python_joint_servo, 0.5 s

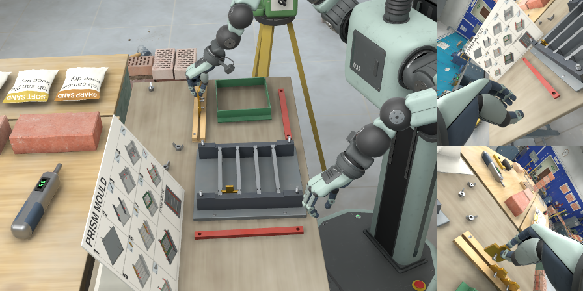R joints 143 25 26 114 46 7 5, 528 -258 123, 0 -2 -100, 93 -37 0, 0, tips 12 34 104, 13 48 106, 6 37 53, -8 35 48. L joints 168 57 8 122 36 -2 -51, 466 329 148, 1 0 -100, -98 19 -1, 22, tips 13 -22 105, 17 -57 105, 3 -56 105, -11 -57 102. Torso joints 721. Base. Camera 996 1094 1065, -28 -73 -63, -92 40 -5
right.servo_j([2.490, 0.443, 0.453, 1.988, 0.800, 0.126, 0.089])
right.gripper.move(0.000)
right.move_thumb(0.012, 0.034, 0.104)
right.move_index(0.013, 0.048, 0.106)
right.move_middle(0.006, 0.037, 0.053)
right.move_ring(-0.008, 0.035, 0.048)
left.servo_j([2.937, 0.993, 0.137, 2.121, 0.623, -0.032, -0.893])
left.gripper.move(0.022)
left.move_thumb(0.013, -0.022, 0.105)
left.move_index(0.017, -0.057, 0.105)
left.move_middle(0.003, -0.056, 0.105)
left.move_ring(-0.011, -0.057, 0.102)
torso.move(0.721)
base.move(0.000, 0.000, 0.000)

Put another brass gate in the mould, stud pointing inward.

right.servo_j([2.503, 0.370, 0.557, 1.997, 0.669, 0.094, -0.107])
right.move_thumb(0.014, 0.045, 0.101)
right.move_index(0.015, 0.036, 0.101)
right.move_middle(0.006, 0.038, 0.052)
left.gripper.move(0.021)
left.move_thumb(0.012, -0.022, 0.105)
